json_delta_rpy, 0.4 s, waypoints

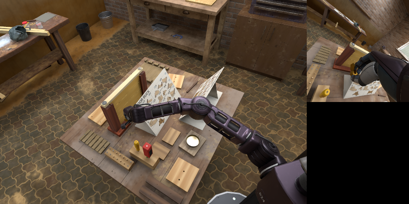R 569 -535 410, 7 -10 -99, 28 -95 12, 10, tips 13 24 104, 20 49 105, 5 45 105, -8 35 48, -16 30 49. Base. Camera 531 70 1232, -10 -63 -77, -96 25 -8

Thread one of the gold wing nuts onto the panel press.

{"arm": {"position": {"x": -1.5, "y": -0.7, "z": 0.5}, "rotation": {"roll": 0.0, "pitch": -0.1, "yaw": 0.0}, "grip": 0.00, "thumb": {"thumb_x": 0.4, "thumb_y": 7.1, "thumb_z": -1.6}, "index": {"index_x": -1.0, "index_y": -4.5, "index_z": -1.7}, "middle": {"middle_x": -0.1, "middle_y": -3.3, "middle_z": -1.6}, "ring": {"ring_x": -0.1, "ring_y": 0.1, "ring_z": -0.3}, "little": {"little_x": 0.6, "little_y": 0.0, "little_z": 0.1}}, "base": {"forward": -25.8, "left": -12.0, "turn_left": 1.1}}
